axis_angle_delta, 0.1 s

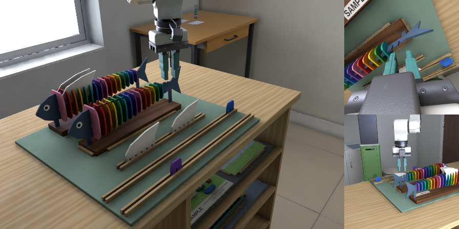R 788 218 928, 0 -1 -100, -4 -100 1, 20. Camera 25 604 1259, 78 -40 -48, -47 -88 -2

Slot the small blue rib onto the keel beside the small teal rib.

position: -1.7 -2.5 -0.1; rotation: 0.00 0.00 -1.00 9.6
